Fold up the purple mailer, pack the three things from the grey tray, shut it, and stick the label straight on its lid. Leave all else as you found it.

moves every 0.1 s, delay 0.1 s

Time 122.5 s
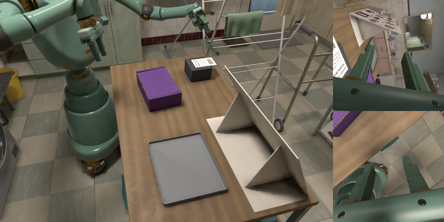C543 R435625467522596486478491403044e369583427 L555626540525505403465407486044e473633616

R500501500 L500501500
R500507500e500498499 L500508500e500509498
R500516500e500500498 L500517500e500520498
R500524500e501506497 L500525499e500528498
R501527499e502511497 L501527500e500529499
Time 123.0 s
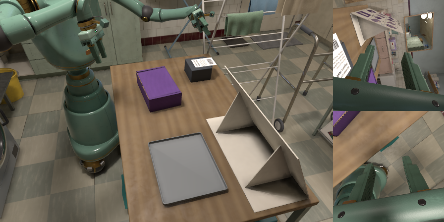C543 R435629467522596486478491403044e369583427 L555630540525505403465407486044e473637616

R500526500e502513497 L500526500e501528500
R499522501e503514497 L499522501500500500500e501527501
R499519501e503513497 L499519501e501525503
R499516500e502510497 L499515500e502524504
R498509500e501504498 L499508500e503519505
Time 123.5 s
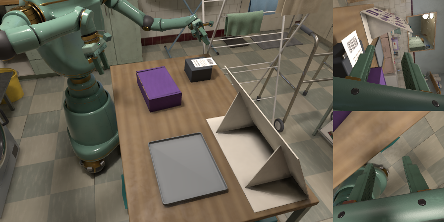C543 R436642467522596486478491403044e371589425 L555643540526505403465407486044e473651616

Re499499499 L499500501
R499498501
hold
hold
hold
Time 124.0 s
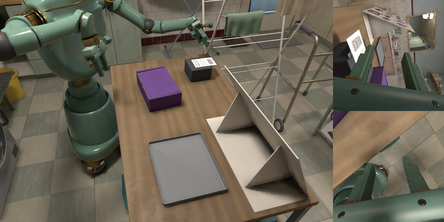C543 R435644467523596486478491403044e371590425 L555645540526505403465407486044e474656618

L509520492
L516538484500501500500
L514543477
L508533476
L504518477
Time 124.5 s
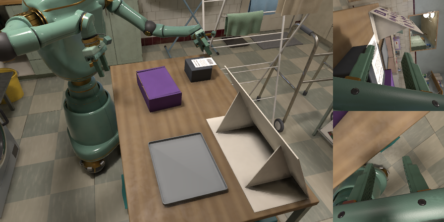C543 R435644467522596486478491403044e371590425 L560657534524504403465407487044e477655607

L503506480
L502501487
hold
hold
hold
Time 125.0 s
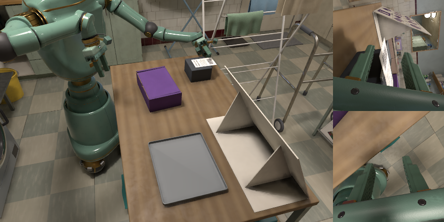C543 R435644467522596486478491403044e371590425 L561662526524505403465407487044e478653599

hold
L500500500500500500460
L500500501500500500460
L500499501500500500465
L497500499
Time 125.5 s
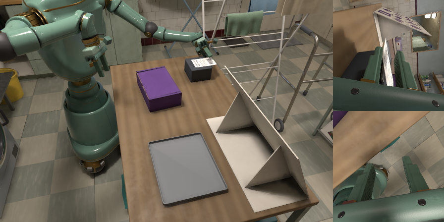C543 R436644467522596486478491403044e371590425 L562662526525505403465407487005e478653600

hold
hold
L498495499
L498486499
L498472500
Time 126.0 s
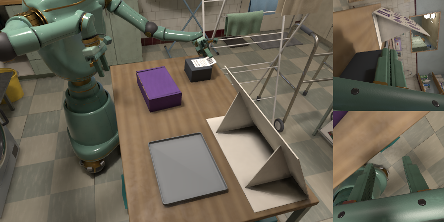C543 R435644467522596486478491403044e371590425 L561661526525505403465407487000e478653600

L499463500
L500454500
L499452500
L499466501
hold
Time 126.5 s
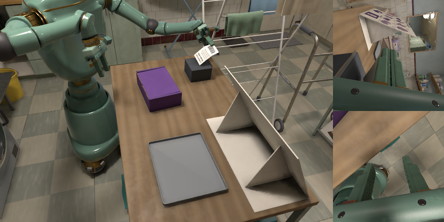C543 R435644467522596486478491403044e371590425 L561641526525505403465407486000e481650605

hold
hold
hold
hold
L500499501
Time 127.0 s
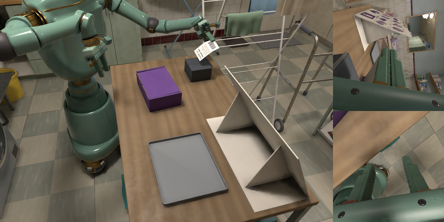C543 R435644467522596486478491403044e371590425 L561638526525505403465407486000e481649605

hold
hold
hold
R509498503501495498460 L477500489499499503500
R518497506502490496460 L454501476498498506500
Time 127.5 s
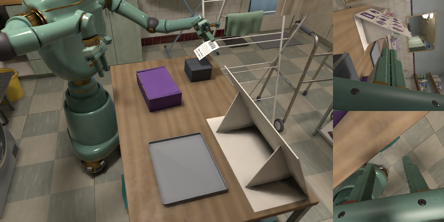C543 R435644467522596486478491403044e371590425 L561638526525505403465407486000e481649605

R522497508502487495471 L441502469498498507500
R523497508502487494500 L441501470497498507500
R523496508503488494500 L442501470497498507500
R523496508503488494500 L442501470497498507500e479519500
R523496507503487494500 L442500470497498506500e475523488
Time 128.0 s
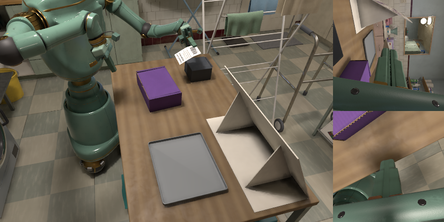C543 R447642470532595495498496400000e375594425 L535639513529505404477403488000e470661613

R522496507502487494500 L442501470498498507500e469527477
R522496507502488494500 L443501470498498507500e464527469
R522496508503488494500 L448503471498498507500e459525466
R522496509503487494500 L465518477498498505500e464518477
R521496508502488494500 L483531484e475512493
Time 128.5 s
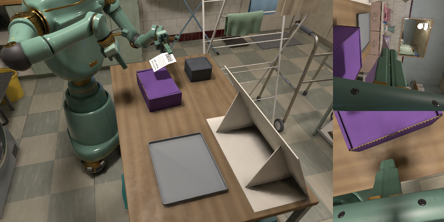C543 R459641474541591508520499402000e379600426 L505640497532505405489401491000e453674601

R514498505501493496500 L494526492e488506501
R505499502 Le497502501
hold
R499499500500500500500
hold
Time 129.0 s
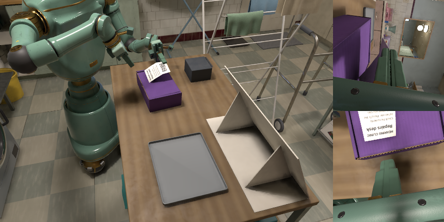C543 R464640476545588514531500405000e382603427 L500649493533505406491401492000e446677599

hold
hold
hold
R515509506 L500508500
R531519511 L500516500
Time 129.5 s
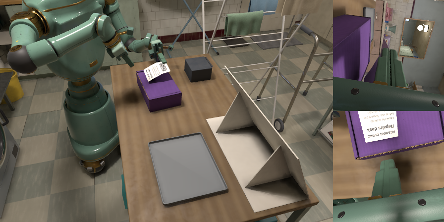C543 R465640476545588514531500405000e384603427 L500649493533505406491401492000e446677599

R539525515 L501519501500500499500
R537525514 L500515501501500496500
R529530511 L499511500503500491500
R520534508 L498507500505500487514
R510524504 L499503500503500491510
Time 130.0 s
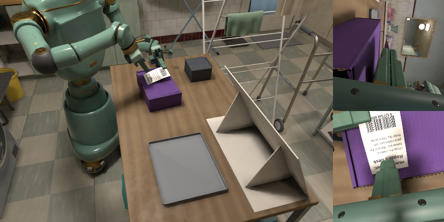C543 R483654482544589514531500405000e398612436 L500657493533505406483402489000e446678603

R503509502
hold
R499500500
hold
hold
